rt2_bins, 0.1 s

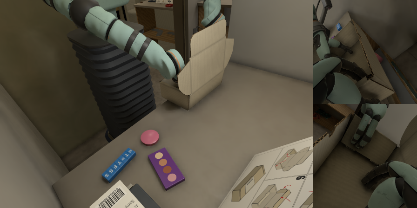R 513 37 854, -15 4 -99, 24 97 0, 52, tips 13 6 104, 18 71 105, 4 70 103. L 456 168 876, -1 5 -100, -25 97 5, 41, tips 13 -20 105, 18 -71 105, 4 -76 106. Base. Camera 898 -399 1286, -63 44 -63, 65 75 -12

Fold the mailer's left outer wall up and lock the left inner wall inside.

0 128 128 128 128 128 128 94 128 128 128 128 128 128 128 128 128 128 129 127 128 128 128 135 128 128 128 128 128 128 128 128 128 128 128 128
